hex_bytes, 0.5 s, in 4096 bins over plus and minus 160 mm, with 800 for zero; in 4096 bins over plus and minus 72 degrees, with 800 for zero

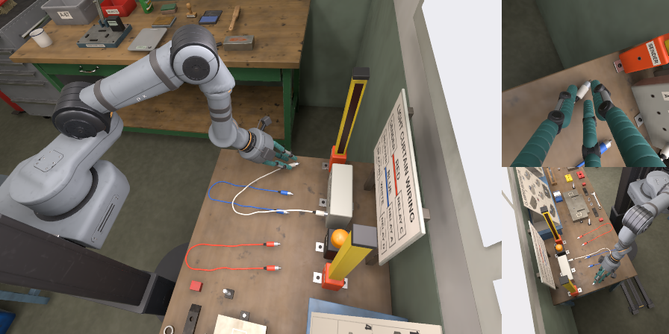R 37 756 508, 61 78 13, 76 -63 17, 28. Base. Camera 794, -11 83 54, 99 13 0

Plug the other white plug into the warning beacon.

7F27B089B800800800C8B800800800
